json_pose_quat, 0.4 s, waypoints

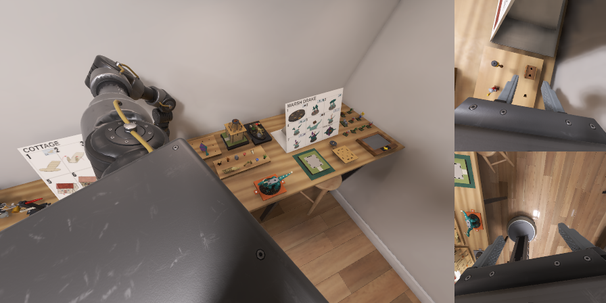R 513 -280 449, 0 0 -100, 0 -100 0, 110. L 149 736 91, -39 13 -91, 32 95 0, 48. Base. Head 50 53. Camera 98 58 760, 39 47 -80, 77 -64 0
{"right": {"position": [0.513, -0.280, 0.449], "rotation": [0.000, 1.000, 0.000, 0.000], "gripper": 0.110}, "left": {"position": [0.149, 0.736, 0.091], "rotation": [0.205, -0.157, -0.965, -0.033], "gripper": 0.048}, "base": [0.000, 0.000, 0.000], "head": [0.880, 0.919]}

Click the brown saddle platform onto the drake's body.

{"left": {"position": [0.127, 0.744, 0.036], "rotation": [0.204, -0.157, -0.966, -0.036]}}
